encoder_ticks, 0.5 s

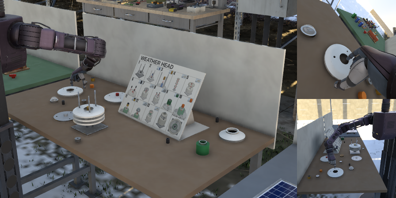R joints 71 28 -99 72 117 -48 -69, 503 -26 49, 0 2 -100, -9 100 2, 45, tips 13 0 104, 13 79 105, 5 36 62, -9 34 56, -18 33 50. Torso joints 760. Base. Camera -1141 -1411 791, 81 46 -36, 49 -87 -1
2859,2367,927,2867,3382,1505,1260,45,13,0,104,13,79,105,5,36,62,-9,34,56,-18,33,50,760,0,0,2048

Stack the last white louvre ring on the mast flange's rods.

2811,2339,945,2799,3385,1501,1203,45,13,0,104,13,79,105,5,36,62,-9,33,56,-18,33,50,761,0,0,2048
